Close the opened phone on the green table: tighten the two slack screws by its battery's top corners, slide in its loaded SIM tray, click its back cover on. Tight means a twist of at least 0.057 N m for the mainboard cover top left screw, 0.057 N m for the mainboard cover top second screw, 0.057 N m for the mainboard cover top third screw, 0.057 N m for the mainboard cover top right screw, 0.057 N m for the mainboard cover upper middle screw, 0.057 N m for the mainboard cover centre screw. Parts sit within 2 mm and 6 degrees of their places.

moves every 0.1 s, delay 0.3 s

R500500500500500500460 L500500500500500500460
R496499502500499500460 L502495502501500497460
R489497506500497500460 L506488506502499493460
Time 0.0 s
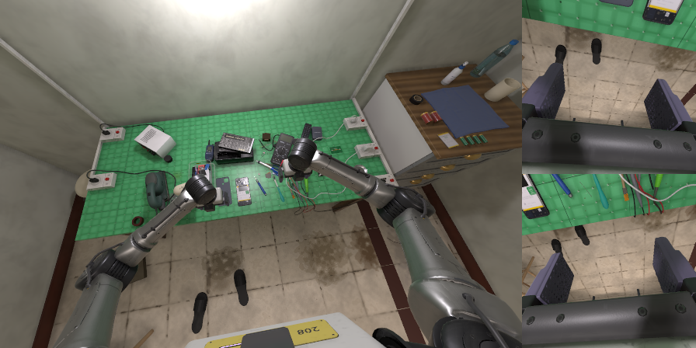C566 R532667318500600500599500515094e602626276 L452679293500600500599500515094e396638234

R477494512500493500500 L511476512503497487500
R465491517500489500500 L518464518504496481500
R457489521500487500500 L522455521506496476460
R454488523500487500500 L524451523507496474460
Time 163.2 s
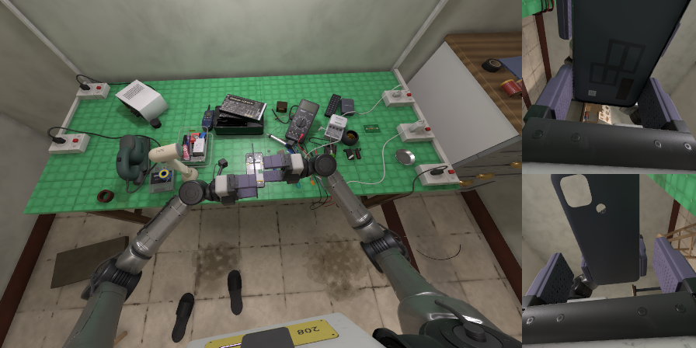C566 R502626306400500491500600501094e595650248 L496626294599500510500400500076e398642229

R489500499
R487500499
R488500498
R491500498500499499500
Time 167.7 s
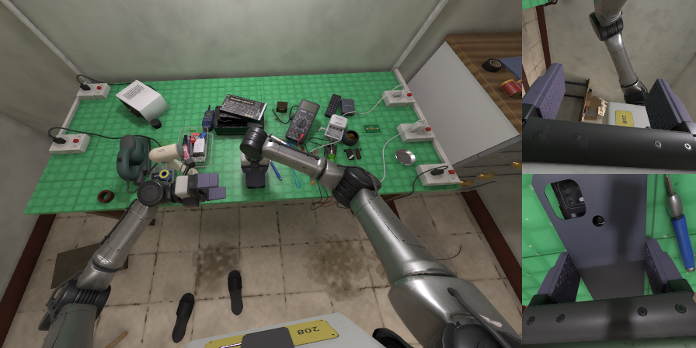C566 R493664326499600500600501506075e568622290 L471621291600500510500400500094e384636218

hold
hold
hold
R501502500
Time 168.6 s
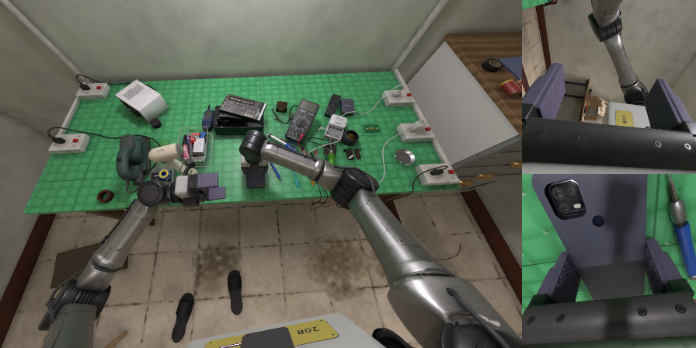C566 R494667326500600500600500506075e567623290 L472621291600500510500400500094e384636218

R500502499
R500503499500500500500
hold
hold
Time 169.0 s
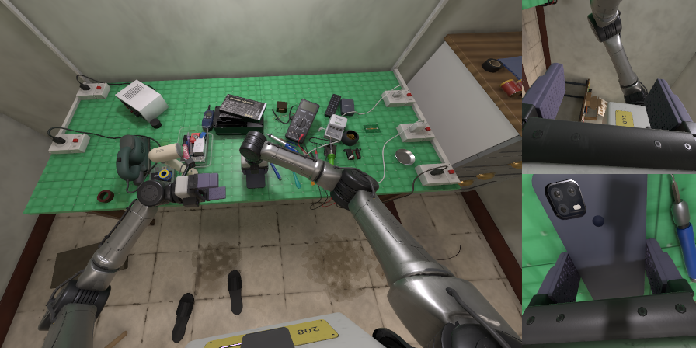C566 R494667326500600500600500506075e567623290 L472621291600500510500400500094e384636218

R500502499
hold
R500501499500499499500
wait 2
R500502500500501500500
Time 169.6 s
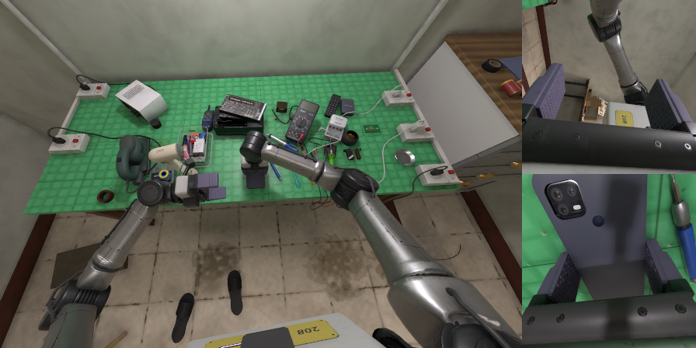C566 R494667326499600500600501506075e567623289 L472621291600500510500400500094e384636218

R500502500500502500500
hold
hold
R500500500
R500500500500499500500
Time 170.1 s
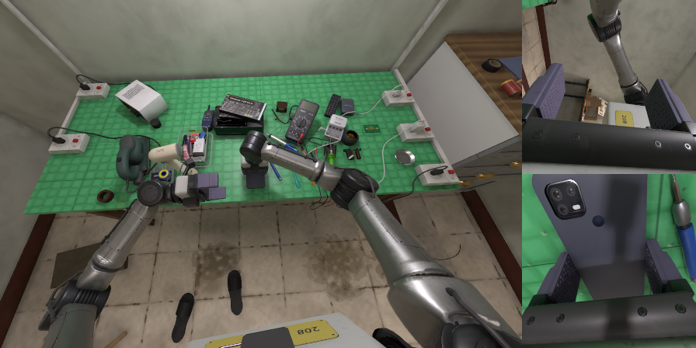C566 R494668326499600500600501506075e567623289 L472621291600500510500400500094e384636218

R500501500
hold
hold
R501503499
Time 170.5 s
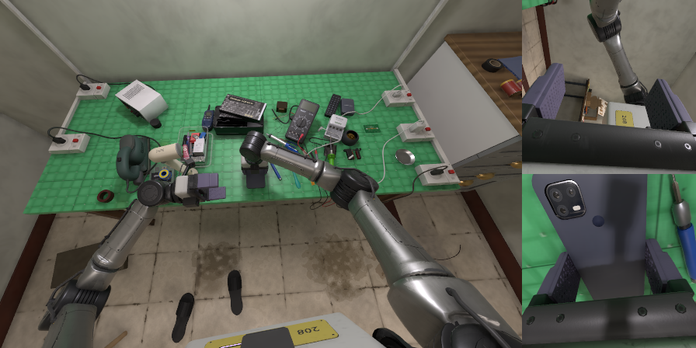C566 R494668326500600500600500506075e567623289 L472621291600500510500400500094e384636218

R501504498
R502506497
R502508496
R503510496
R503512495
hold
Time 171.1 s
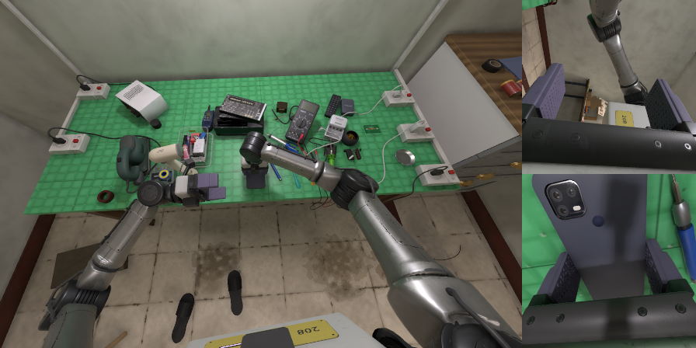C566 R494668325500600500600500506075e567624289 L472621291600500510500400500094e384636217

hold
R504514494
R504515493
R504516493
hold
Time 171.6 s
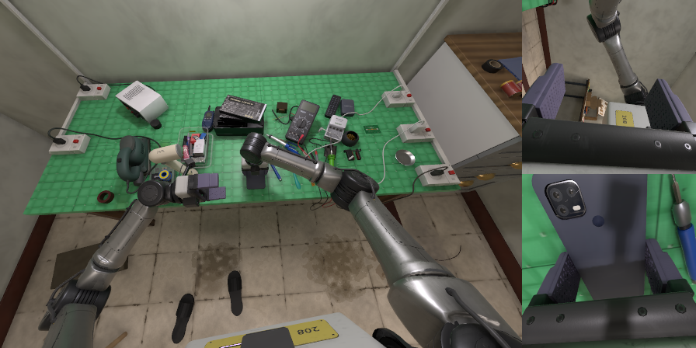C566 R494668325500600501600500506075e568624289 L472621291600500510500400500094e384636217

hold
R503510495
R502506497
R501503499
R500501500
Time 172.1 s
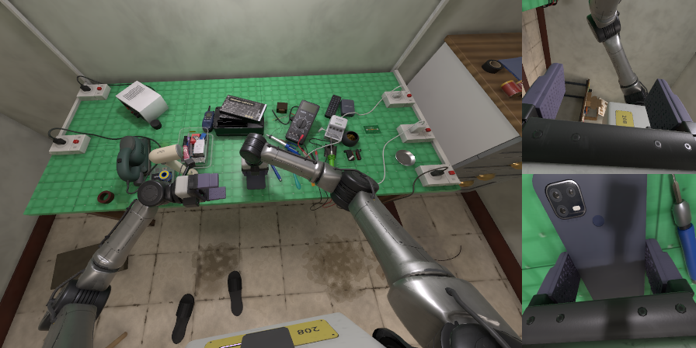C566 R494668325501600501600499506075e567624289 L471621291600500510500400500094e384636217

R500499500
R500497500
R500498500
hold
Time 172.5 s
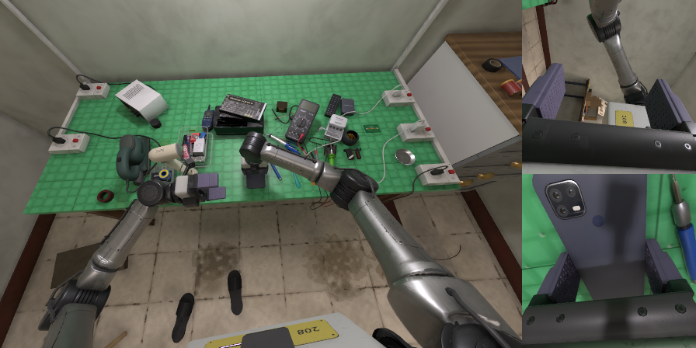C566 R494668326501600501600499506075e567623289 L472621291600500510500400500094e384636218

hold
hold
R500497500
R500494500
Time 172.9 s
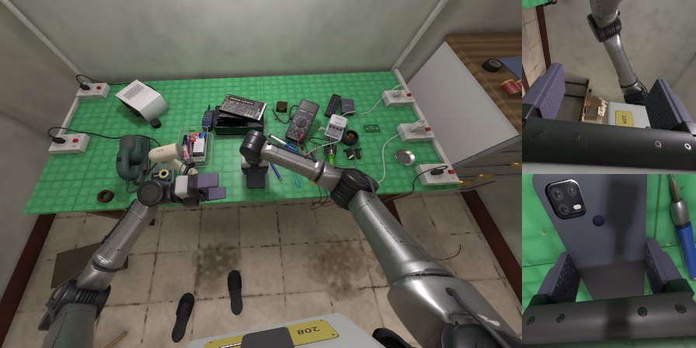C566 R494667326500600500600500506075e567623289 L472621291600500510500400500094e384636218

R500493500
R500494500
hold
hold
R500502500
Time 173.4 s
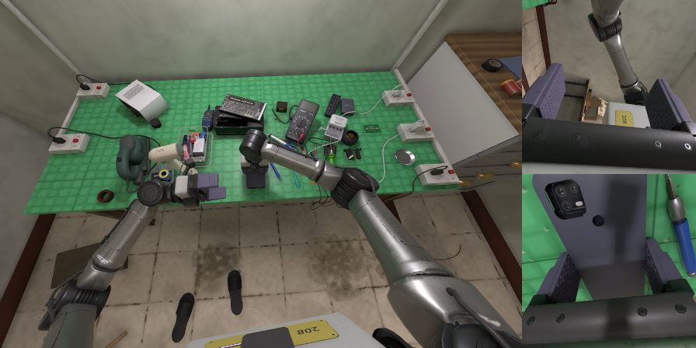C566 R494665326500600500600500506075e567623290 L472621291600500510500400500094e384636218

R500505500
R500506500
R500505500
R500504500
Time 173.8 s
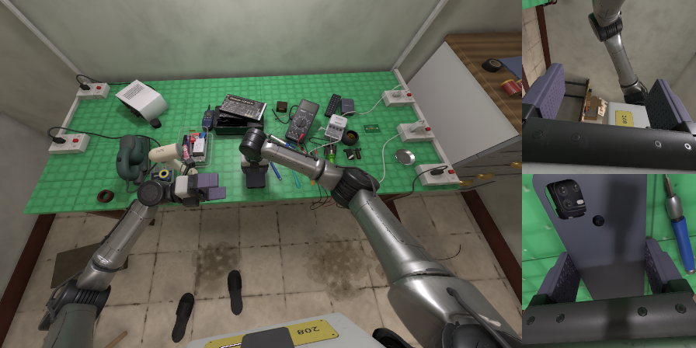C566 R494664326500600500600500506075e567622290 L472621291600500510500400500094e384636218

R500504500
hold
R500502500
R500502500
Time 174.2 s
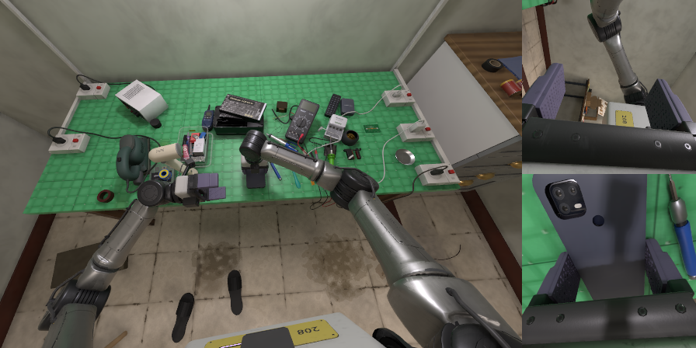C566 R494667326500600500600500506075e567623290 L472621291600500510500400500094e384636218

R500503499
hold
hold
R501504499
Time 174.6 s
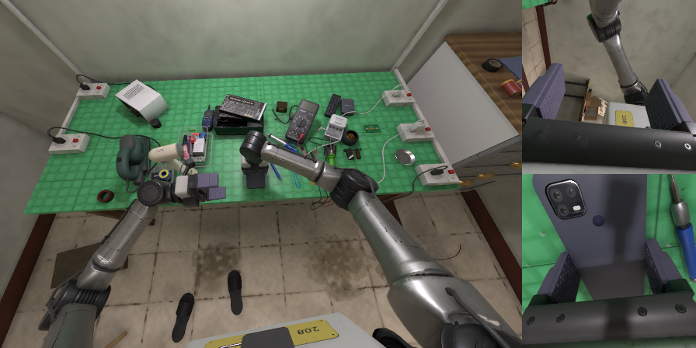C566 R494668326500600500600500506075e567624289 L472621291600500510500400500094e384636218

R502506498
R502508497
R503511495
R504513494
R504515493498500500500
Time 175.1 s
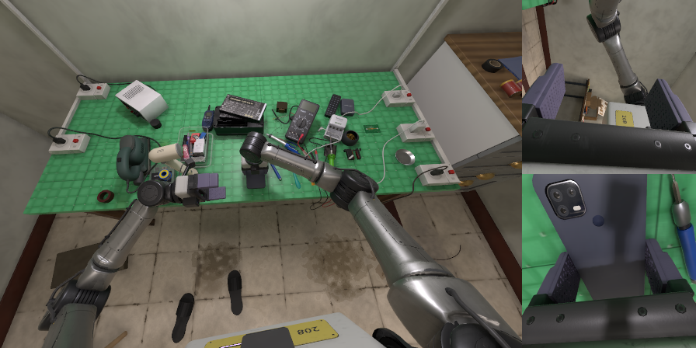C566 R494668326500600501600500506075e567624289 L472621291600500510500400500094e384636217

R504516493
R505517492
hold
hold
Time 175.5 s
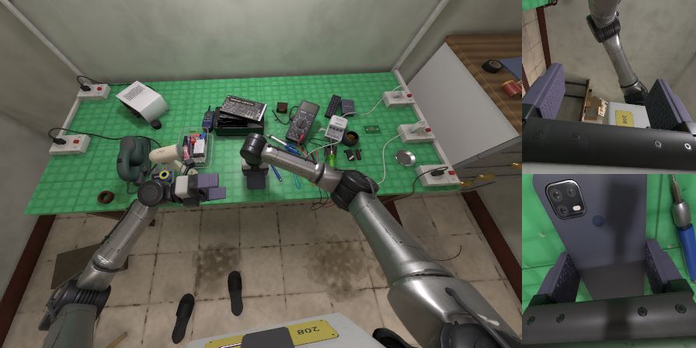C566 R494668325500600501600500506075e568624288 L471621291600500510500400500094e384636217

hold
R503512494
R502508496498500500500
R501504498
R500501499
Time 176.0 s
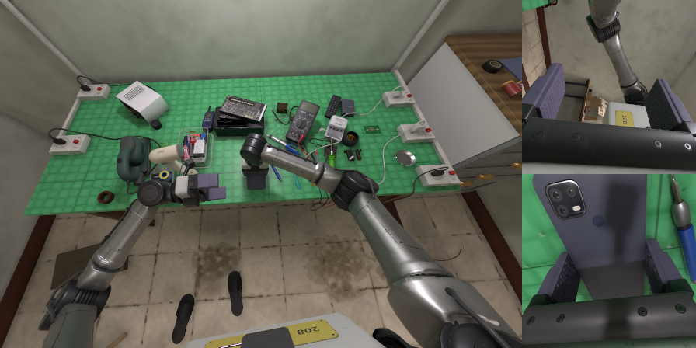C566 R494668325500600501600500506075e568624288 L471621291600500510500400500094e384636217

R500499500
R500497500
hold
R500499500
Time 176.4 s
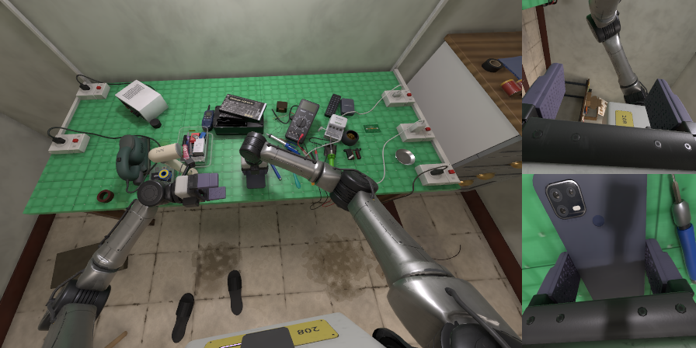C566 R494668326500600501600499506075e567624289 L472621291600500510500400500094e384636218

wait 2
R500496500501500500500
R500492500502500500500
R500486501
R500483501
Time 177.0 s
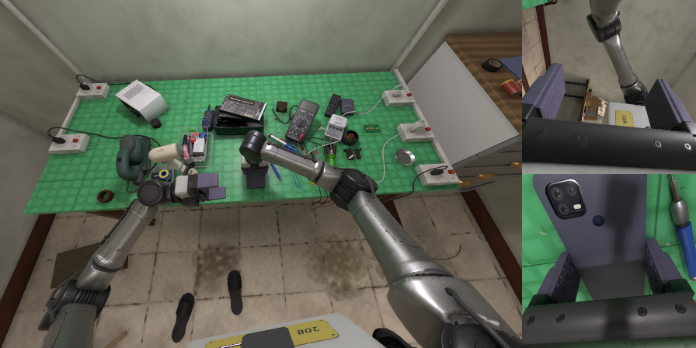C566 R494667326500600499600500506075e567624289 L472621291600500510500400500094e384636218

R500481500
R500483500e502491505
R500490500
R500498500
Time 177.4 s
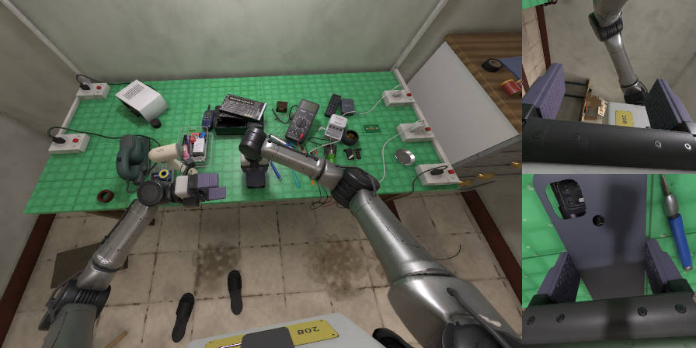C566 R494662326500600501600500506075e567622290 L472621291600500510500400500094e384636218

R500508500
R500515500
R500518499
R500517500
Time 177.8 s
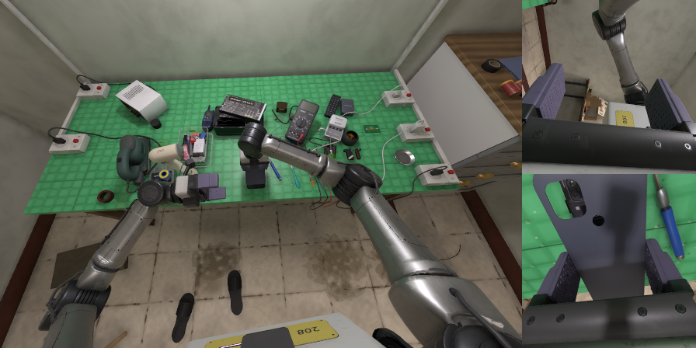C566 R494657326500600501600500506075e568620292 L472621291600500510500400500094e384636217

R500514500
R500510500
R500506500
R500504500
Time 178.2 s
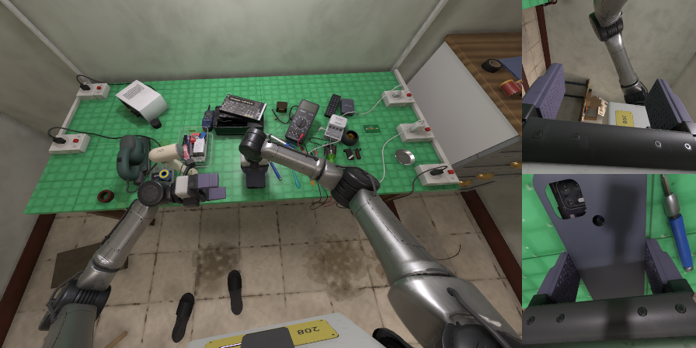C566 R494664326500600501600500506075e567622290 L472621291600500510500400500094e384636218

R500503500
R500502500
R500502500
R500502500
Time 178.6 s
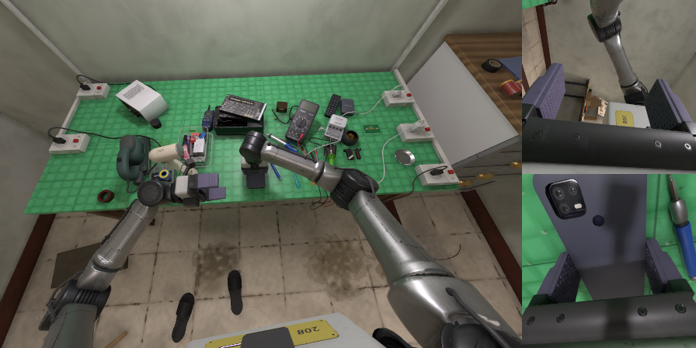C566 R494667326500600501600500506075e567624289 L472621291600500510500400500094e384636218

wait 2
R501504499
R501505498499500500500
R502508497
R503510496499500499500
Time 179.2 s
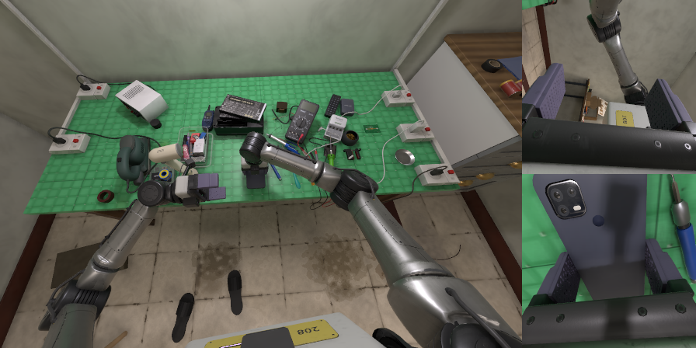C566 R494668326500600501600500506075e567624289 L472621291600500510500400500094e384636217

R503512495498500499500
R504514494
hold
hold
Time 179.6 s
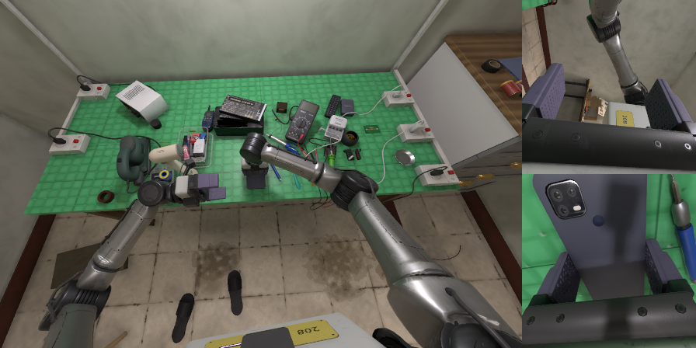C566 R494668325500600501600500506075e567624289 L472622291600500510500400500094e384636217

R504515493
R505517492497500499500
R505519491
R506521491
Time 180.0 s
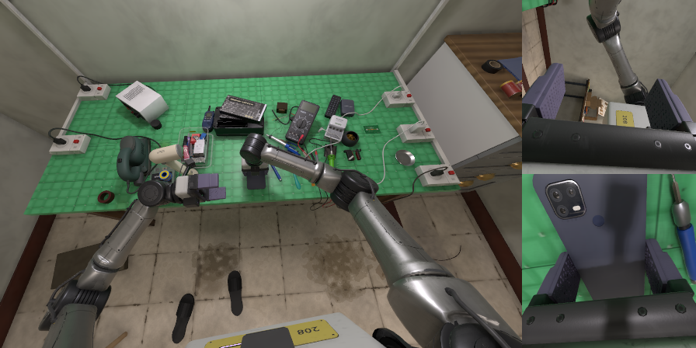C566 R494669325500600501600499506075e567624288 L471622291600500510500400500094e384636217

hold
hold
R504516493
R503510496498500500500
R501505498499500500500
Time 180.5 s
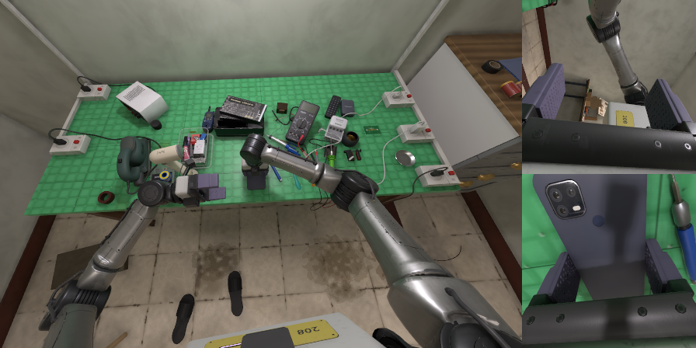C566 R494669325500600501600499506075e568625288 L471622291600500510500400500094e384636217

R500501500500500501500
R500499500
R500497500
hold
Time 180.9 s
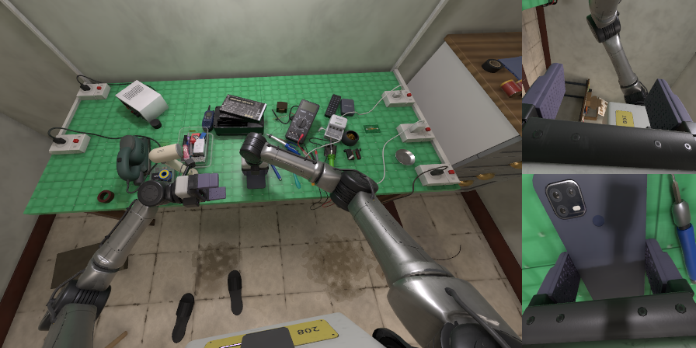C566 R494668325501600501600499506075e567624289 L472621291600500510500400500094e384636217

hold
hold
R500497500
R500494500
R500493501
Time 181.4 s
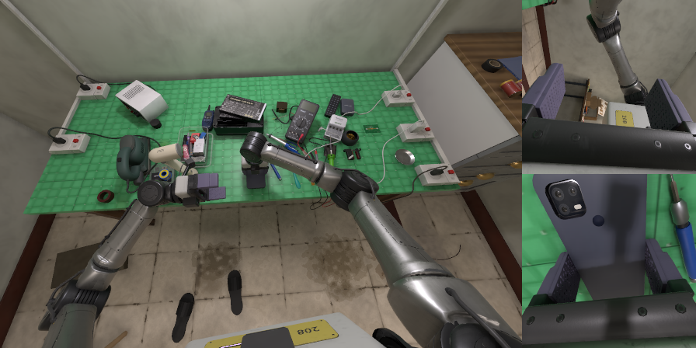C566 R494668326500600501600500506075e567624289 L472621291600500510500400500094e384636218

R500494501
R500498500
R500503500
R500506500
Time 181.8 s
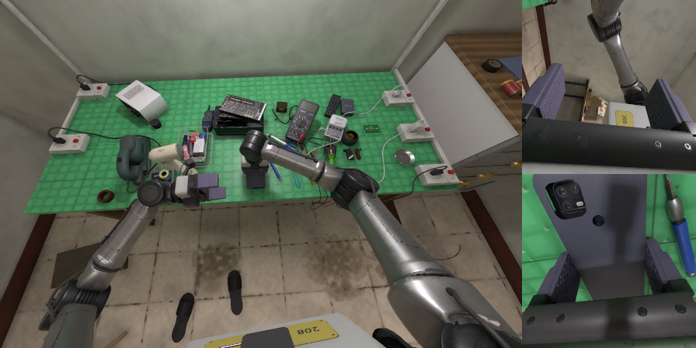C566 R494665326500600501600500506075e567623289 L472621291600500510500400500094e384636218

R499506499
R499505500
R500504500
R500503500
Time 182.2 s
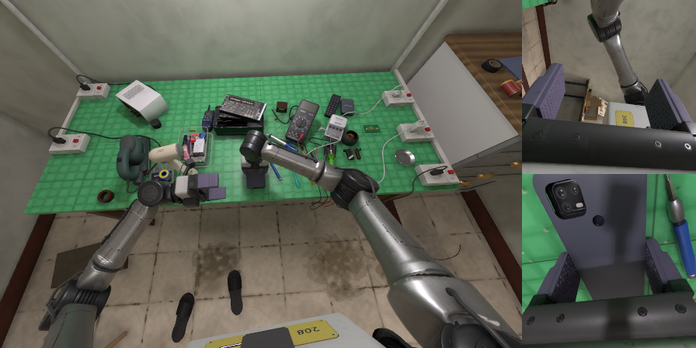C566 R494666326500600501600500506075e567623289 L472621291600500510500400500094e384636218

R500503500
hold
R501503499500500500510
R501503499500500500506
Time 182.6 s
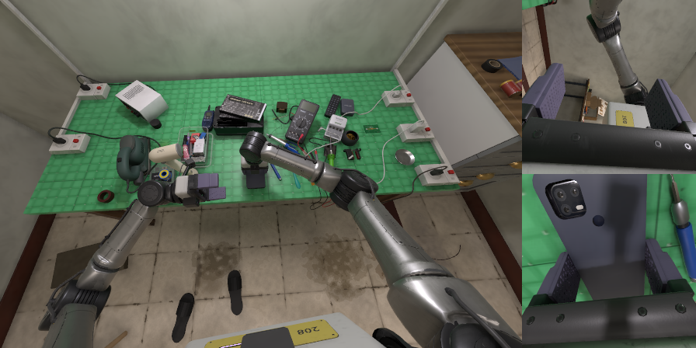C566 R494667326500600501600500506075e567624289 L472621291600500510500400500094e384636217

hold
hold
R501503499
R501502496500501501500
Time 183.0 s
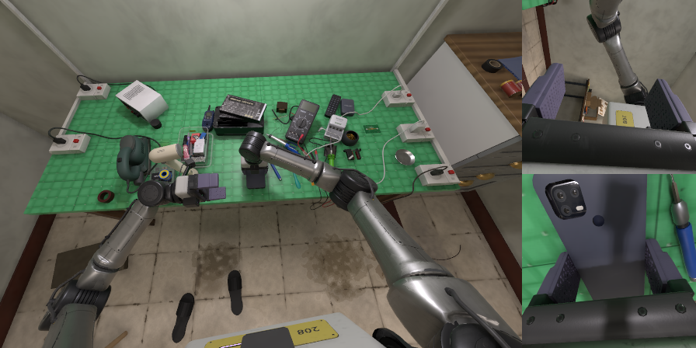C566 R494667326501600501600499506076e567624289 L472621291600500510500400500094e384636217

R500500493
R500499495499500501500
hold
hold
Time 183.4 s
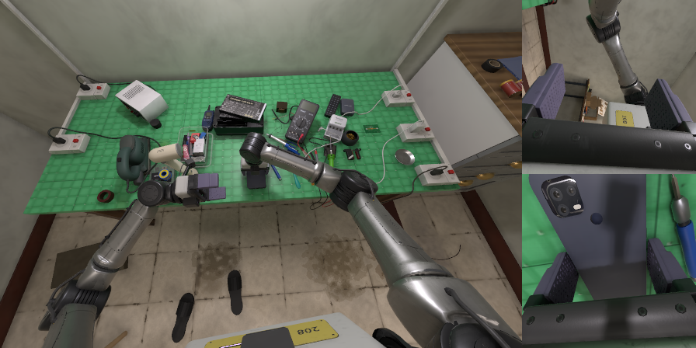C566 R494668325501600501600499505081e567624289 L472621291600500510500400500094e384636218

hold
R500500500500500500460
R500500500500500500460e501497503
R500500500500500500460
R500500500500500500460
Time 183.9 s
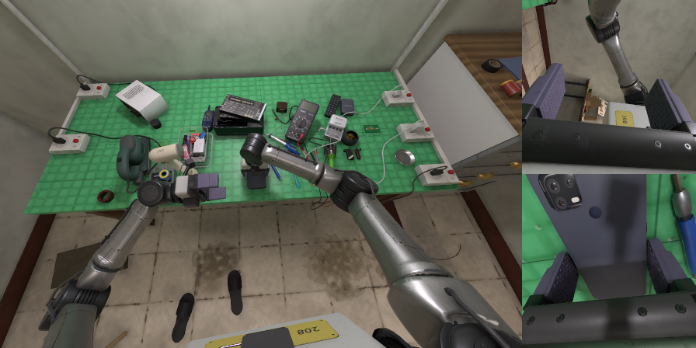C566 R494668324500600500600500506081e568625288 L472621291600500510500400500094e384636218

R500499500500500500490
R500500500500500500490
R500500500500500500490
hold
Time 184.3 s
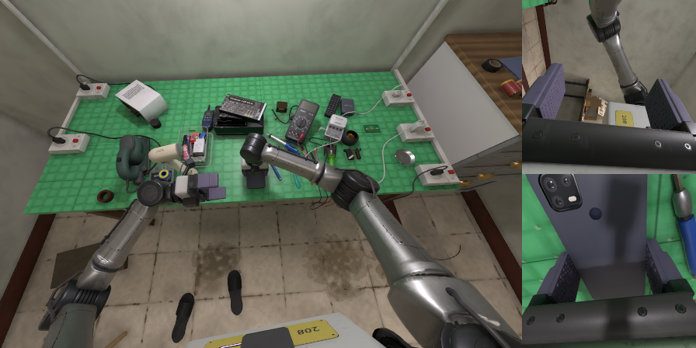C566 R494668324500600500600500506075e568624289 L472621291600500510500400500094e384636218

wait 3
R500500500501500500500
R499500501501500501500
hold
R500501500
hold
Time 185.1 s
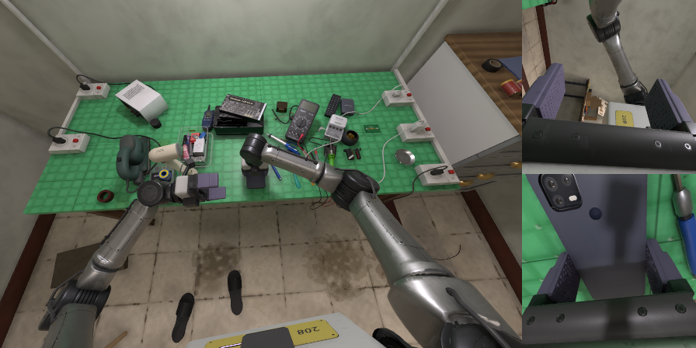C566 R494668324500600501600500506075e568624289 L472621291600500510500400500094e384636218

R500501500
R500501500
R500502500
hold
hold
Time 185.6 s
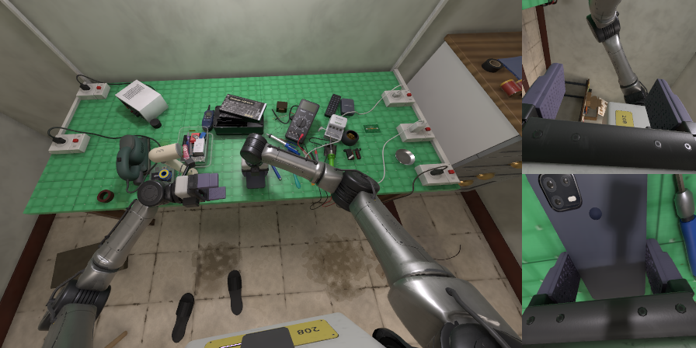C566 R494668324499600501600501506075e568624289 L472621291600500510500400500094e384636218

R500501500500500500510
R500501500500500500506
hold
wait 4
R500500500
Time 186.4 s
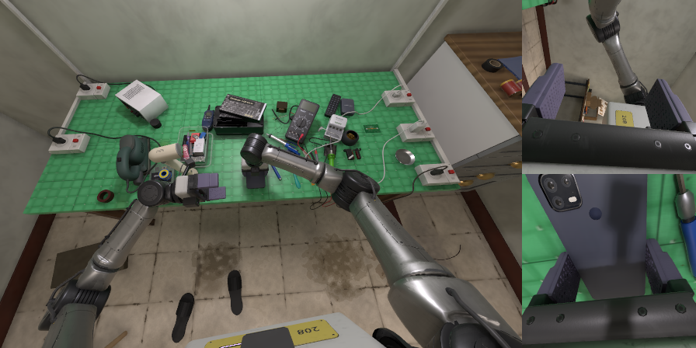C566 R494668324498600501600501506076e568624289 L472621291600500510500400500094e384636218

R500499500
R500497500
R500496500
hold
hold
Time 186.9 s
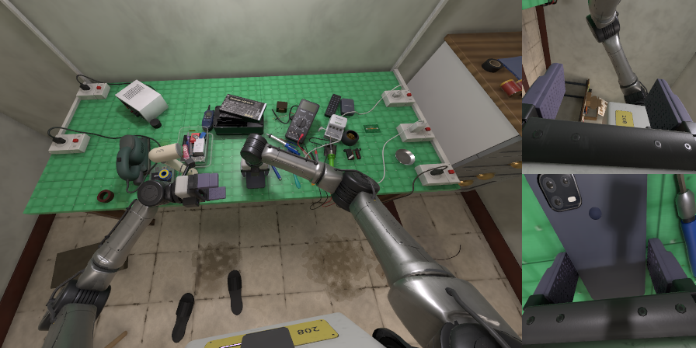C566 R494668324499600501600501506081e568624289 L472621291600500510500400500094e384636218

hold
R500500500500500500460
R500500500500500500460
R500500500500500500460
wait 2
R500500500500500500490
R500500500500500500490
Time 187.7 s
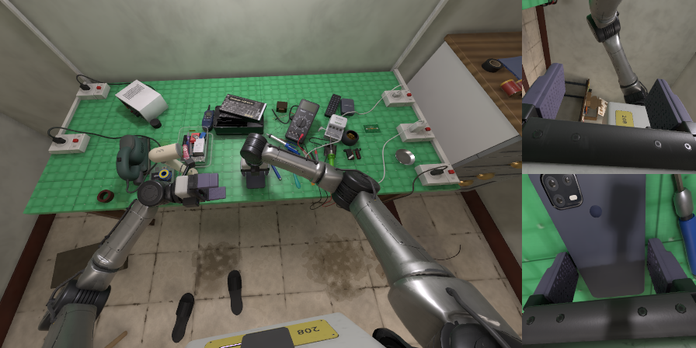C566 R494667324499600501600501506081e568624289 L472621291600500510500400500094e384636218

R500500500500500500490
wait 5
R501502499
R502505498499500499500
R502507497
R503510496
R504512495498500499500
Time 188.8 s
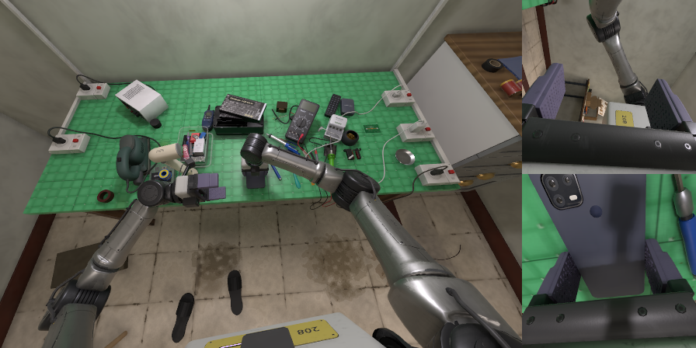C566 R494667324499600501600501506075e568624289 L472621291600500510500400500094e384636218

R504514494
R504515493
hold
hold
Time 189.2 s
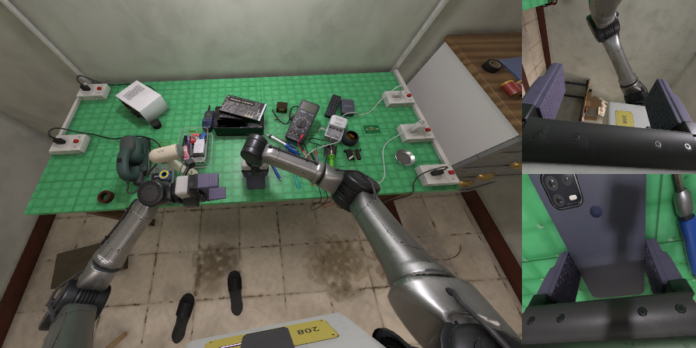C566 R494668323499600501600501506075e569625288 L471621291600500510500400500094e384636217

hold
R503510495
R502507497499501499500
R501504499
R500501500500500500500
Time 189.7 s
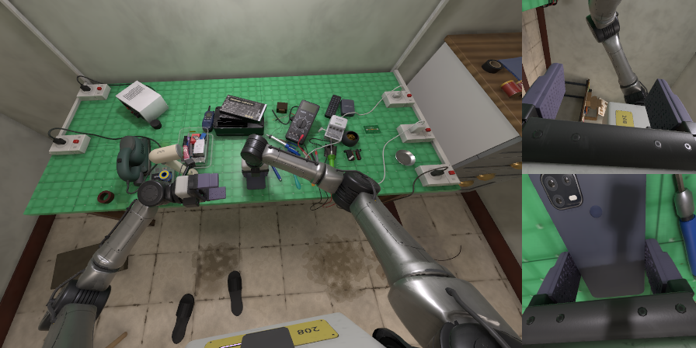C566 R494668323499600501600501506075e569625288 L471621291600500510500400500094e384636217

R500499500
R500497500
hold
R500497501
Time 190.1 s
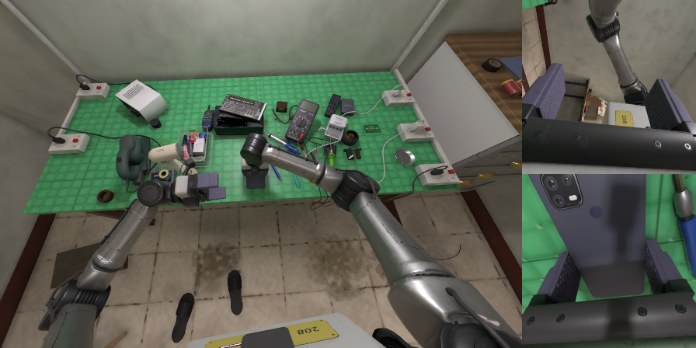C566 R494668324499600501600501506075e568624289 L472621291600500510500400500094e384636218

hold
hold
hold
R500501500
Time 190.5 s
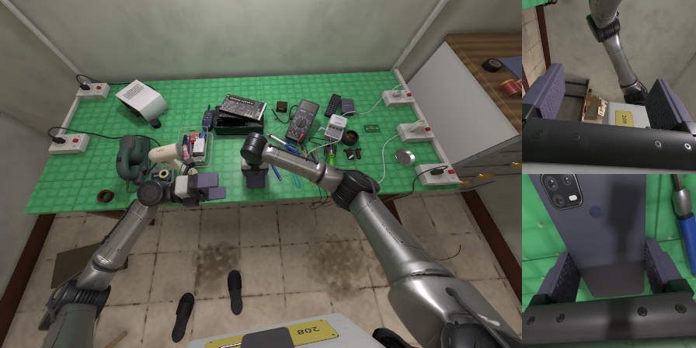C566 R494667324499600501600501506075e568624289 L472621291600500510500400500094e384636218

R500503500
hold
R500501500500500500511
hold
hold
